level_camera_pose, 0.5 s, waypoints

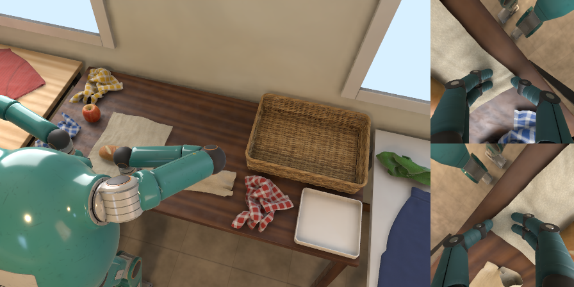R -294 1273 689, -2 100 2, -49 -3 87, 31, tips 0 -25 145, 12 24 147, -12 24 147. L -515 1273 758, 3 100 1, -88 3 -47, 30, tips 0 23 145, 12 -24 147, -12 -24 147. Base. Camera 2050, 1 81 58, 100 -2 0
R427818422498600502451497587031t500500500i500500500m500500500 L371818439503600501412503453030t500500500i500500500m500500500 B500500500

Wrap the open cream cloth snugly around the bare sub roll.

R426819423498600502452497587015t500508501i500491500m500491500 L372819440503600501412503453014t500493501i500511500m500511500
